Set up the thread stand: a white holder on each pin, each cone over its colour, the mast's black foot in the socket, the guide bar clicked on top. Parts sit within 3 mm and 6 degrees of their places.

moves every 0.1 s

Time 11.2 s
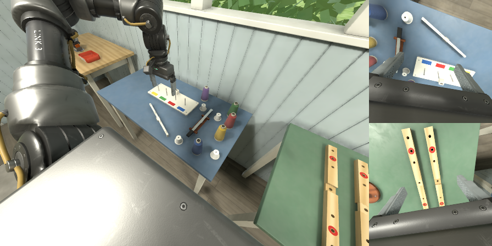C551 R640585253500600500418500557110e638501193 L475591375500600500418500557110e419508354 E535552

hold
B500500502
B500500506
B500500513
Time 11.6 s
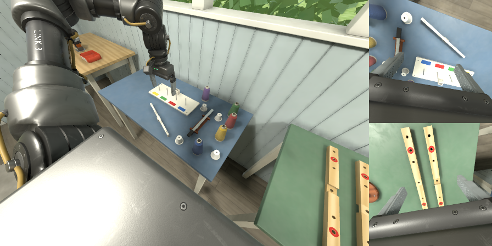C551 R640585253500600500418500557110e638501192 L475591375500600500418500557110e419508354 E535552

B500500520
B500500526
R499499501 L498500500 B500500532
B500500538
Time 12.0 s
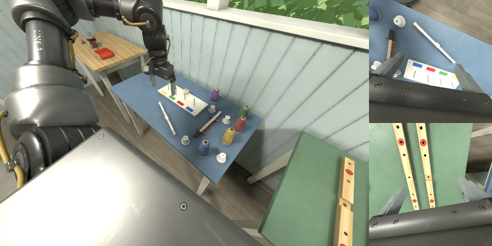C551 R640585253500600500418500557110e637501191 L474591375500600500418500557110e421508355 E535552

L499500500 B500500543
R499500501 B500500548
B500500554
L499500500 B500500559
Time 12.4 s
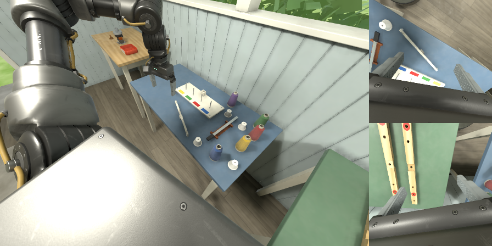C551 R640585253500600500418500557110e637501190 L474591375500600500418500557110e422508355 E535552

B500500562
B500500566
R500500500 B500500571
B500500575
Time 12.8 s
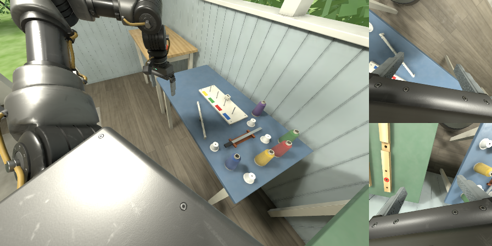C551 R640585253500600500418500557110e637501189 L474591375500600500418500557110e422508356 E535552

L499500500 B500500577
B500500578
B500500582
B500500583
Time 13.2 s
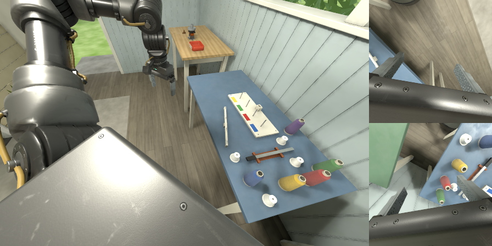C551 R640585253500600500418500557110e637501189 L474591375500600500418500557110e422508356 E535552

B500500583
B500500584
B500500584
B500500583
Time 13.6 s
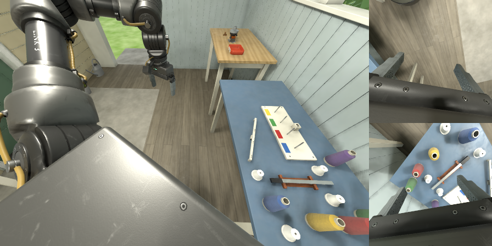C551 R640585253500600500418500557110e637501189 L474591375500600500418500557110e423508356 E535552

B500500582
B500500580
B500500579
B500500575
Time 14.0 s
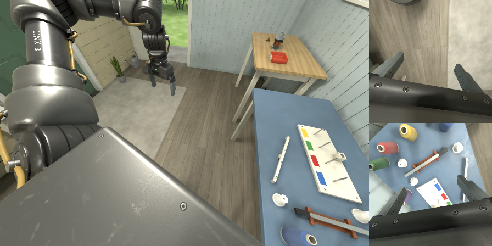C551 R640585253500600500418500557110e637501189 L474591375500600500418500557110e422508355 E535552

B500500573
B500500570
B500500567
B500500562
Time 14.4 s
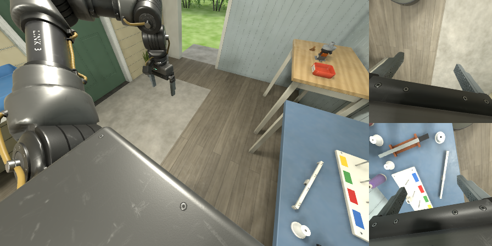C551 R640585253500600500418500557110e637501190 L474591375500600500418500557110e422508355 E535552

B500500557
B500500552
R500500499 B500500546
L501500500 B500500541
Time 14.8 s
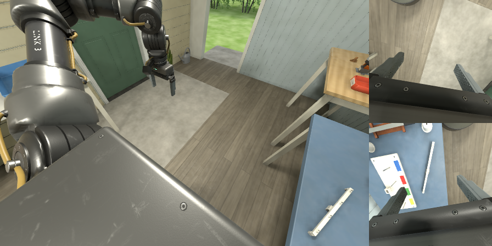C551 R640585253500600500418500557110e638501191 L474591375500600500418500557110e420508354 E535552

B500500536
R501500499 B500500530
L501499499 B500500523
L501499499 B500500517
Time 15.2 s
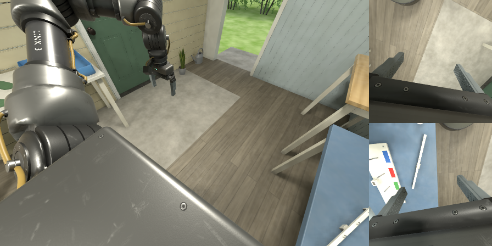C551 R640585253500600500418500557110e638501192 L475591374500600500418500557110e420508354 E535552

R500500498 L502499500 B500500511
L501500500
B504500499
B511500496
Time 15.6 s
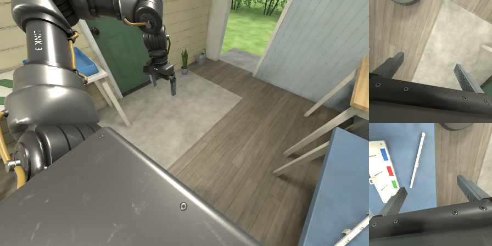C551 R640585253500600500418500557110e638501193 L475591375500600500418500557110e419508354 E535552

B520500492
B529500489
B537500486
R502501502 B544499483
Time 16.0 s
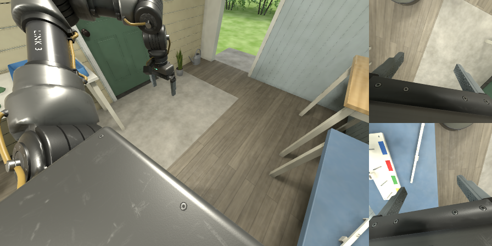C551 R640585253500600500418500557110e637501192 L475591375500600500418500557110e417508351 E535552

B551499480
B556499481
R501501500 L502500501 B561499479
B565499476
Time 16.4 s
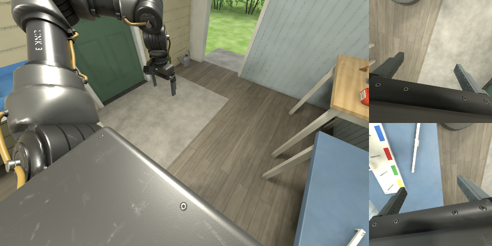C551 R640585253500600500418500557110e637501191 L475591375500600500418500557110e416508350 E535552

B568498475
B568498475
B568498476
L499499498 B569499477
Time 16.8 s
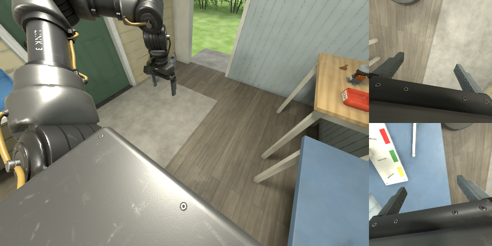C551 R640585253500600500418500557110e636501191 L475591375500600500418500557110e416508350 E535552

B566499478
B563499477
B560499477
B554499480
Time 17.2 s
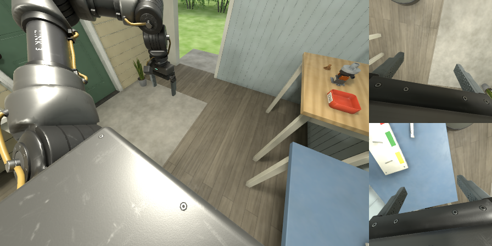C551 R640585252500600500418500557110e636501191 L475591375500600500418500557110e416508350 E535552

B548499483
L498499498 B542499485
B534499488
B526499492
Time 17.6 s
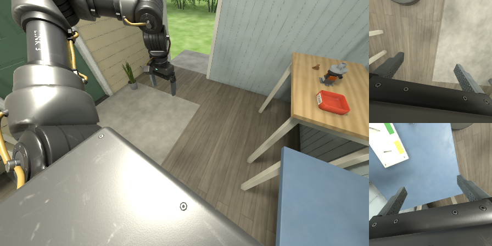C551 R640585252500600500418500557110e637501191 L475591374500600499418500557110e417508352 E535552

B517500495
B508500498
R498498498 B502500497
B500500491
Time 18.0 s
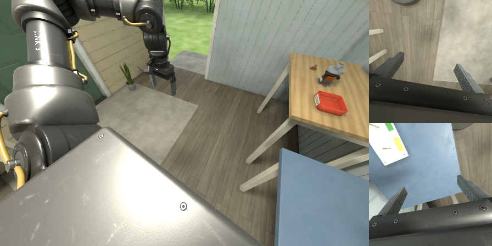C551 R640585253500600500418500557110e638501193 L475591375500600500418500557110e419508353 E535552

B500500483
B500500474
B500500467
L502499500 B500500460
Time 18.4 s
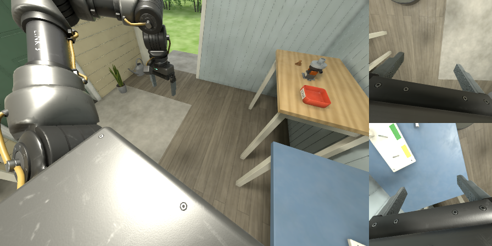C551 R640585253500600500418500557110e638501195 L475591375500600500418500557110e417508352 E535552

R500500498 B500500453
B500500447
B500500441
B500500435
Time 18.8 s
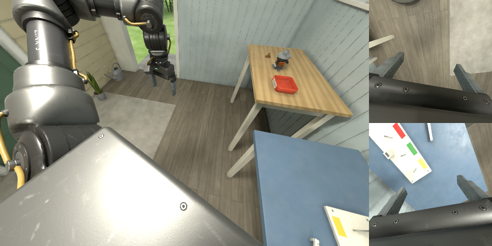C551 R640585252500600500418500557110e639501196 L475591375500600500418500557110e416508352 E535552

R500500499 L501500499 B500500430
B500500426
B500500423
B500500422
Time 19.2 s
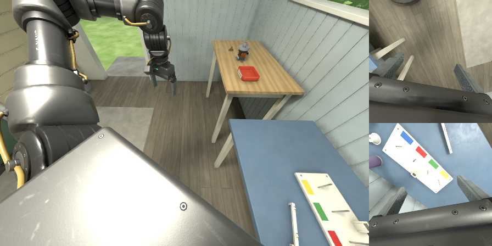C551 R640585252500600500418500557110e639501197 L475591375500600500418500557110e415508351 E535552

L500500500 B500500419
B500500419
B500500418
B500500420
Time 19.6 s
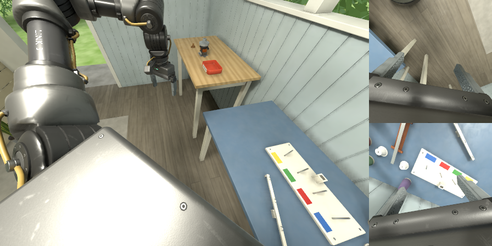C551 R640585252500600500418500557110e639501197 L475591375500600500418500557110e415508351 E535552

R500499499 B500500421
B500500424
B500500427
B500500431
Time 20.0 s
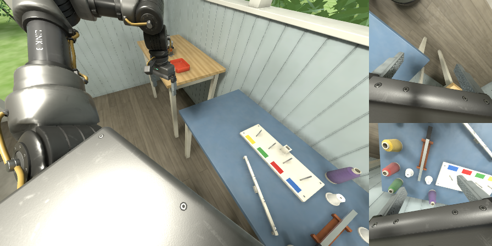C551 R640585252500600500418500557110e639501196 L475591375500600500418500557110e416508352 E535552

B500499435
B500499441
R499500501 L499500500 B500499448
R499500501 B500499454
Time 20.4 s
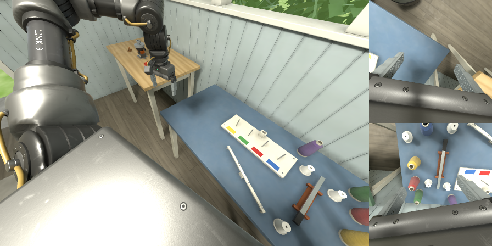C551 R640585252500600500418500557110e638501195 L475591375500600500418500557110e417508353 E535552

B500499460
L499500500 B500499468
B500499476
R500500501 L499500500 B499499484
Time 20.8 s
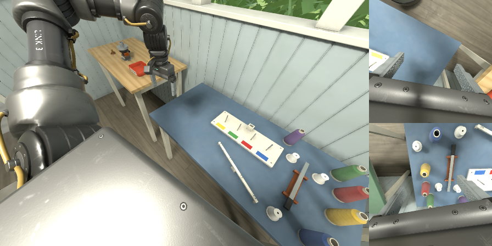C551 R640585252500600500418500557110e638501193 L475591375500600500418500557110e418508353 E535552

R499499502 L498500500 B499499492
hold
hold
hold
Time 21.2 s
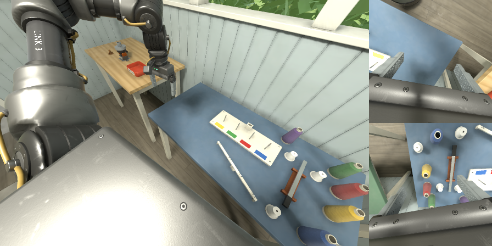C551 R640585253500600500418500557110e638501193 L475591375500600500418500557110e419508354 E535552

hold
hold
hold
B500500500
E491500
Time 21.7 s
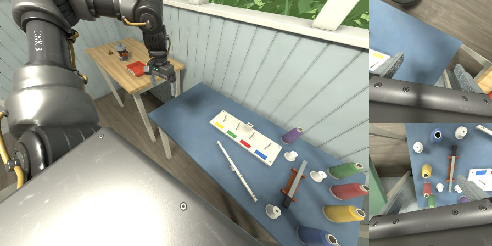C551 R640585253500600500418500557110e638501193 L475591375500600500418500557110e419508354 E535552

E467500
E434500
E402500
E379500
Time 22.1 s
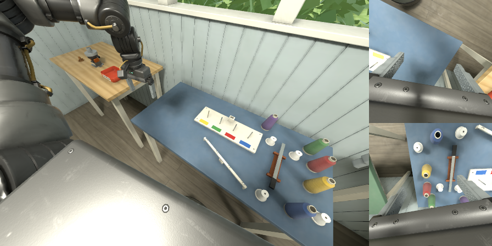C551 R632585284500600500407500537110e643501225 L443591365500600500407500537110e393508332 E522552

E372500
E380500
E403500
E438500
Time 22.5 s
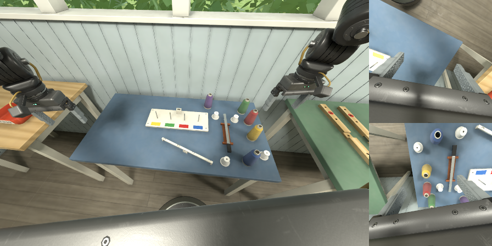C551 R588585343500600500401500486110e628501298 L385591319500600500401500485110e358508265 E492552

hold
hold
hold
hold
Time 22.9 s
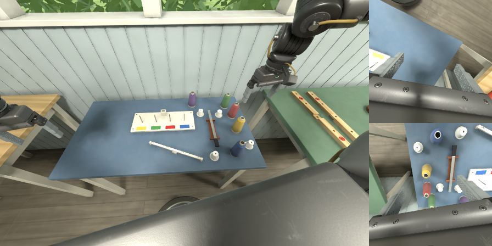C551 R576585352500600500403500475110e620501311 L376591305500600500403500474110e355508249 E486552

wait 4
R502499500
R505499500501499500500
R509498500
R512498500502498500500e506497491
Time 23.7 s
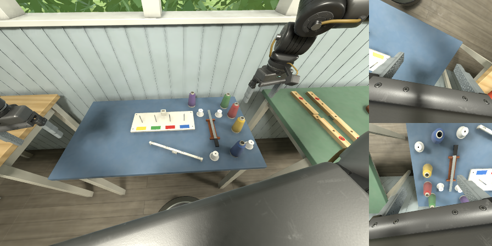C551 R578584352500600501403500474110e622501310 L376591305500600500403500474110e356508249 E486552

R514497499502498499500e507496489
R517497499502497499500e509497487
R519497498502497500500e511499486
R522497498503496500500e513499483
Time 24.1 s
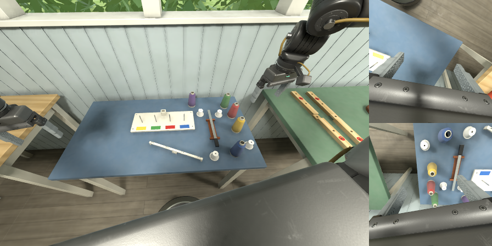C551 R585583351500600504405502470110e626500305 L376591305500600500403500474110e356508249 E486552

R523497497503496499500e514500482
R525498496503495499500e515502480
R525499494503494500500e515503479
R526501493503493500500e517505477
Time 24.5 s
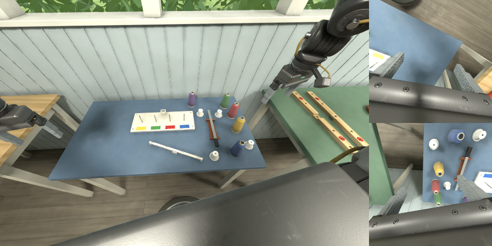C551 R595582350500600509407503463110e632501296 L376591305500600500403500474110e355508249 E486552

R526503492503493500500e517507477
R525506491503492501500e518510477
R523508490503491501500e518512477
R521510490503490501500e517515478
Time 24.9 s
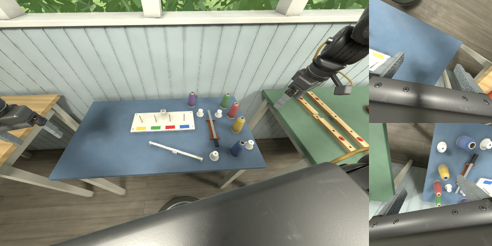C551 R605585346497599513412504453110e640505286 L376591305500600500403500474110e355508250 E486552

R519512489503489501500e517518478
R515515489503488502500e517521479
R511518490503486502500e516523482
R507521491503485502500
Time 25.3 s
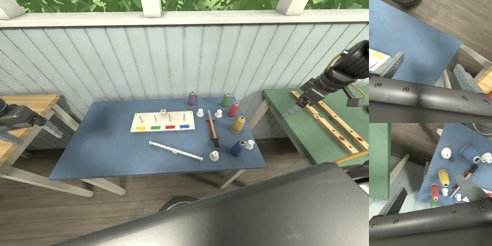C551 R612591342492598517422504438110e647514277 L376591305500600500403500474110e355508250 E486552

R503522492503484502500
R497523493503482503500e512529490
R492524495504480503500e510533495
R487525496504478502500e509533499
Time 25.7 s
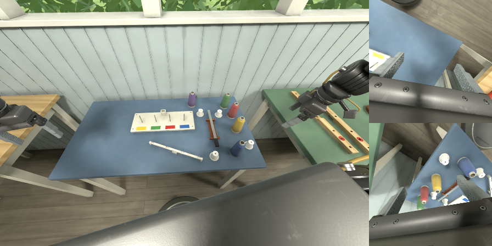C551 R611601339483597518441505420110e652526273 L376591305500600500403500474110e355508250 E486552

R483524498505477502500e506531502
R479522501506476502500e504529505
R476520503506475501500e503530510
R473518503507474500500e500528514
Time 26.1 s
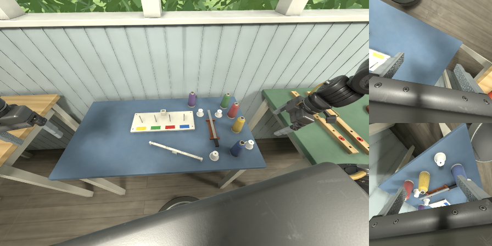C551 R603611339474595518472511405110e654539276 L376591305500600500403500474110e355508250 E486552

R471517504508473500500e498524516
R469514505508473500500e496519518
R469511506509472499500
R470509507509471497500
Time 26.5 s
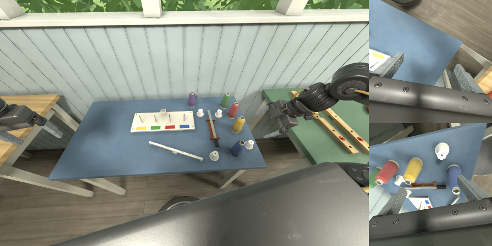C551 R590617341467593518512523403110e652548283 L376591305500600500403500474110e355508249 E486552

R471506507510472496500e492512524
R473503507510472495500e491504524 Le500498501
R475501507510472495500e490498524 Le501499500
R477499508511471494500e489495525 Le501500499
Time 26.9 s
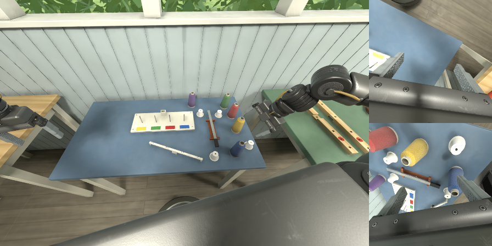C551 R579619344466593517549533420110e648551293 L376591305500600500403500474110e355508250 E486552

R479498507511471492500e489493524
R483497507511473492500e489489522 Le500500500
R487496507510475492500e489487518
R491494507510477491500e488484517
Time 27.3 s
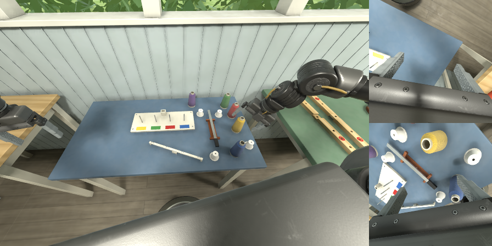C551 R571617347470593519580536452110e644547302 L376591305500600500403500474110e356508249 E486552

R494494506509479491500e489485515
R496493507509479490500e491483513
R498493507508481490500e492481511
R500492507508482490500e492481509
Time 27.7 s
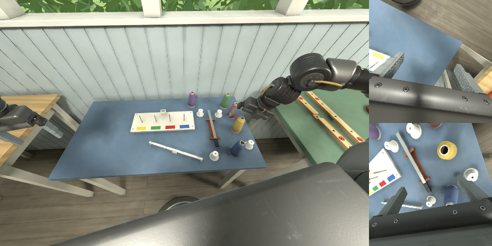C551 R570615350477595523595527483110e639539308 L376591305500600500403500474110e356508249 E486552

R502492506507484491500e493482506
R504492505506486491500e493483505
R505492505506487491500e494483504
R505492506505488492500e494483503
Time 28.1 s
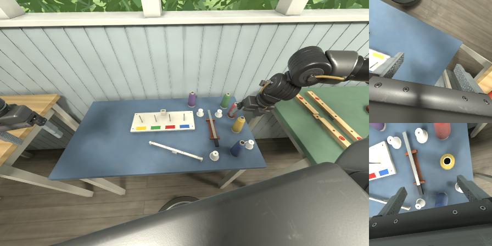C551 R571611352484595528599515507110e636532310 L376591305500600500403500474110e356508249 E486552

R506493505504490493500e494486502
R506493504504492494500e496488500
R505494503503493494500e498489500
R504495502503495495500e498490500
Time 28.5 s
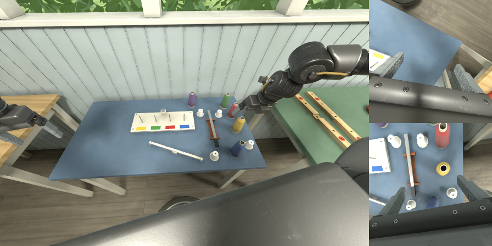C551 R573608354489594531598505520110e635527310 L376591305500600500403500474110e356508249 E486552

R504496502502496496500e498493500
R503497502501497498500e499496499
R502499501500498499500
hold
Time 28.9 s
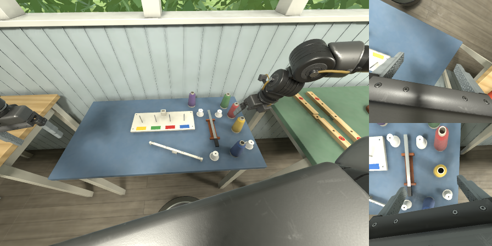C551 R575607355491594533597500525110e634524310 L376591305500600500403500474110e356508249 E486552

hold
hold
R503506496499500499460 L508502500500506499460
R508515491496500498460e504514501 L518505501501514498460
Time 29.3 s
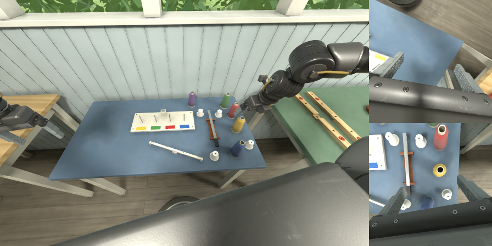C551 R576609354492595532597500525110e635525310 L378592306501600500402501480105e356508250 E486552

R514528484492499497460e508524500 L530509503502524497460
R519537479490498497460e508527498 L539512503503531496460
R522542476489498497460 L544513503503535495467
R522542476488498496473 L545513503504536495500
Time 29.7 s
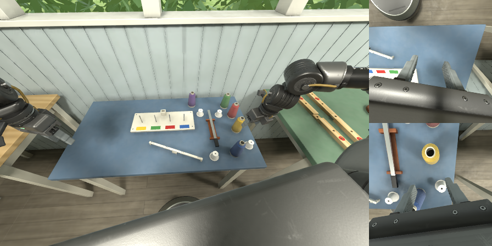C551 R583625345496598517596499528056e637535309 L394597307507600502403506525050e357509255 E486552

R522541476488498496500e504522499 L544513503505535496500e503512520
R520538477489498497500e504521498 L543513503505535496500e504513522
R516530481491498498500e503517498 L543513504506535496500e508510523
R511520487494499498500e501513499 L544513504507535496500e510507523
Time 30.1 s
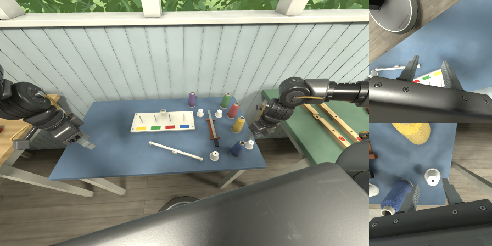C551 R591639337500600502595500531050e639543309 L413602309514599505429507570050e360513264 E486552

R506510494497500499500 L544513503507534496500e512506524
L544513503508535496500
L543513503509535497500
L543513503509534497500
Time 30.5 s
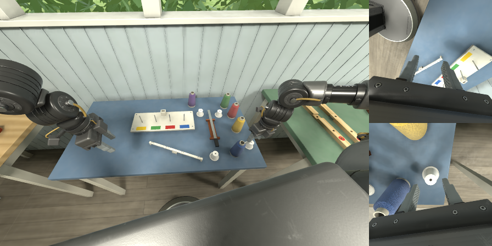C551 R592641336500600501595499531050e639545309 L431608310522597507473499596050e366516275 E486552

L543513503510533497500
L544513504511534497500e521509527
L544512503511534498500
L543512503512533498500
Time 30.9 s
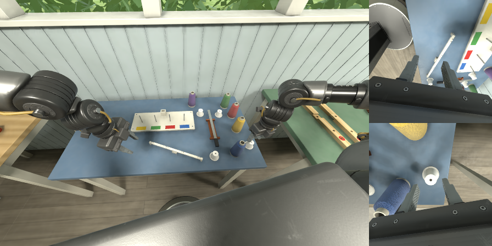C551 R592640336500600501595499531050e639545309 L450613312529595509522484596050e375520288 E486552

L543512504513533498500
L543513504513533498500
L544513503513533498500
L543513503514533499500e530514523
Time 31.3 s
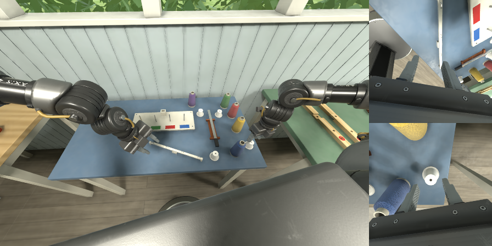C551 R592640336500600501595499531050e639545309 L468619313536593511563467570050e386527299 E486552

L543512503516532499500e531513521
L543512503516532499500
L544512503516532499500
L543512503517531499500
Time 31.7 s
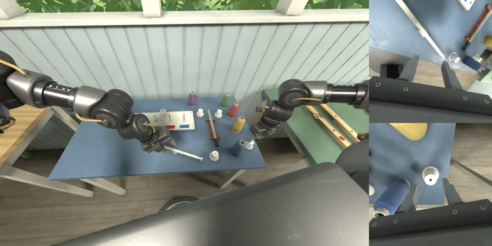C551 R592640336500600501595499531050e639545309 L487624315543589514586455525050e400534307 E486552

L543512503518531500500
L543512503518531500500e535516513
L544512503519531500500e534516511
L543513503519530500500e533517509
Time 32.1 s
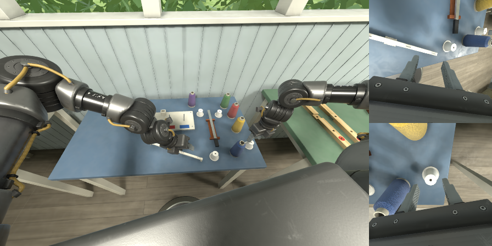C551 R592641336500600501595499531050e639545309 L505630316549586516586456473050e414541313 E486552

L542513503520530501500e534514507
L542512504520530501500e535514506
L543512503521529501500e536514505
Re501499500 L543512503521528500500e535513502
